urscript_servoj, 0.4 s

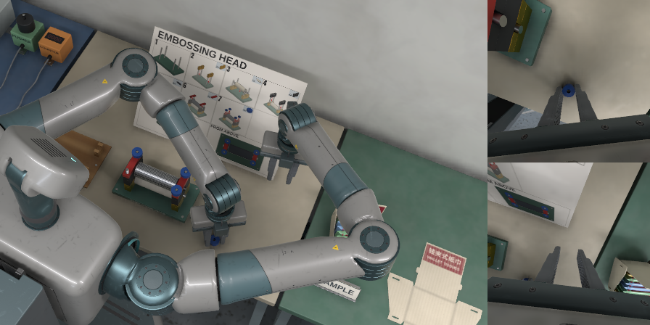R joints 101 56 -101 114 -85 85 39, 548 -313 111, 0 1 -100, 31 -95 -1, 38. L joints 93 -19 -103 98 -90 76 -23, 347 -241 19, 0 0 -100, 64 -77 0, 27. Torso joints 633. Base. Camera -295 -490 1617, 48 16 -86, 47 -87 10
servoj([1.7714, 0.9732, -1.7697, 1.9833, -1.4822, 1.4916, 0.6846]) # right
rq_move(180) # right
servoj([1.6182, -0.3362, -1.7936, 1.7145, -1.5631, 1.3233, -0.4024]) # left
rq_move(201) # left
set_torso([0.633])
set_base([0.000, 0.000, 0.0000])

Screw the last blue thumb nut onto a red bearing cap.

servoj([1.6444, -0.3195, -1.7667, 1.7429, -1.5465, 1.3356, -0.3415]) # left
rq_move(255) # left
set_base([0.000, 0.000, 0.0001])
